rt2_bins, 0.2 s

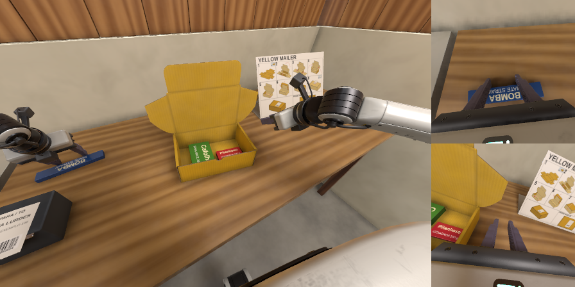R 519 -368 128, 78 -7 -62, 6 -98 18, 28. L 673 369 21, 53 15 -84, 28 -96 0, 70. Base. Head -19 43. Camera 148 -27 430, 69 -24 -68, -33 -94 0

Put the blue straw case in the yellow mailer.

0 128 128 128 128 128 128 200 107 120 128 124 143 128 116 128 128 128 128 128
